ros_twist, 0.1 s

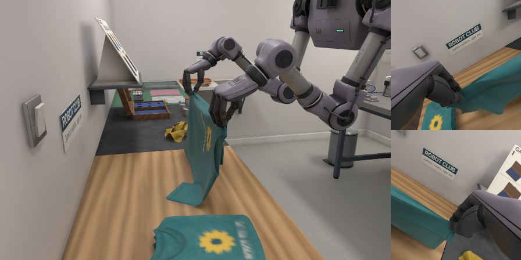R 520 -217 270, 16 14 -98, 99 1 16, 0, tips 14 37 124, 21 52 126, 5 52 126, -11 47 122, -28 49 109. L 515 208 270, 16 -15 -98, -99 0 -16, 2, tips 15 -35 126, 21 -52 126, 5 -52 126, -11 -48 122, -28 -49 109. Base. Camera 732 987 501, -18 -94 -31, -98 19 -1

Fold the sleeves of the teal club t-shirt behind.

right_twist: {linear: {x: -0.018, y: -0.002, z: 0.089}, angular: {x: 0.08, y: -0.14, z: 0.00}}
right_gripper: {position: 0.000}
right_thumb: {thumb_x: 0.000, thumb_y: 0.000, thumb_z: 0.000}
right_index: {index_x: 0.000, index_y: 0.000, index_z: 0.000}
right_middle: {middle_x: 0.000, middle_y: 0.000, middle_z: 0.000}
right_ring: {ring_x: 0.000, ring_y: 0.000, ring_z: 0.000}
right_little: {little_x: 0.000, little_y: 0.000, little_z: 0.000}
left_twist: {linear: {x: -0.019, y: 0.006, z: 0.091}, angular: {x: 0.00, y: 0.00, z: 0.00}}
left_gripper: {position: 0.000}
left_thumb: {thumb_x: 0.000, thumb_y: 0.000, thumb_z: 0.000}
left_index: {index_x: 0.000, index_y: 0.000, index_z: 0.000}
left_middle: {middle_x: 0.000, middle_y: 0.000, middle_z: 0.000}
left_ring: {ring_x: 0.000, ring_y: 0.000, ring_z: 0.000}
left_little: {little_x: 0.000, little_y: 0.000, little_z: 0.000}
cmd_vel: {linear: {x: 0.000, y: 0.000}, angular: {z: 0.00}}
